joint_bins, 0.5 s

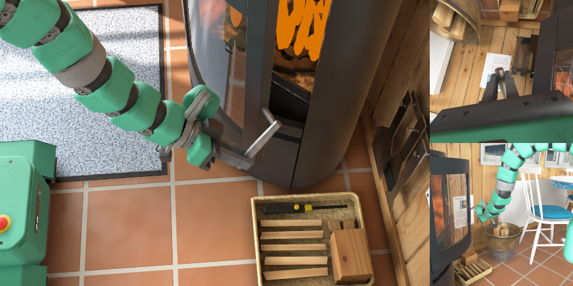R joints 26 25 -24 21 38 -13 -28, 777 -82 527, 81 -21 -54, 0 93 -37, 16. Torso joints 136. Camera 710 -600 1532, 1 49 -87, 100 -7 -2

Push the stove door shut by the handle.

139 144 144 99 68 152 81 1 128
